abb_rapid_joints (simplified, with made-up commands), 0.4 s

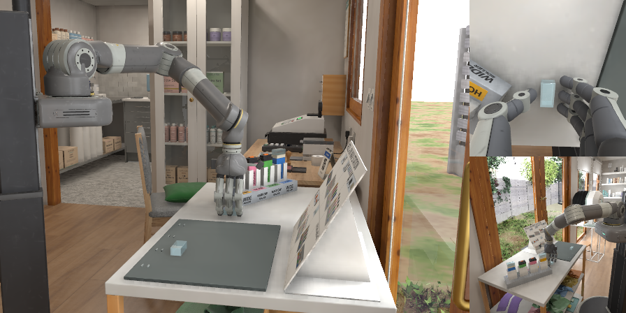R joints -34 85 -62 111 74 71 26, 513 -143 26, -2 -3 -100, -52 -85 3, 40, tips 0 -33 175, 30 31 178, 0 31 178, -30 31 178. Torso joints 891. Base. Camera -69 -1455 438, 41 90 -17, 91 -41 1
MoveAbsJ [-34.4,84.8,-61.5,110.9,74.5,70.9,25.9], v10, fine, tool0;
g_MoveTo 40.4;
Set_thumb [0.0,-33.0,175.5];
Set_index [30.3,30.9,178.1];
Set_middle [0.0,30.7,177.7];
Set_ring [-30.3,30.9,177.7];
Set_torso [891.3];
Set_base [0.0,0.0,0.0];

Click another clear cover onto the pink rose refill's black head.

MoveAbsJ [-34.5,84.8,-61.5,110.9,74.5,70.9,25.8], v10, fine, tool0;
g_MoveTo 31.8;
Set_thumb [0.0,-28.1,175.5];
Set_index [30.3,24.3,178.1];
Set_middle [0.0,25.8,177.7];
Set_ring [-30.3,25.7,177.7];
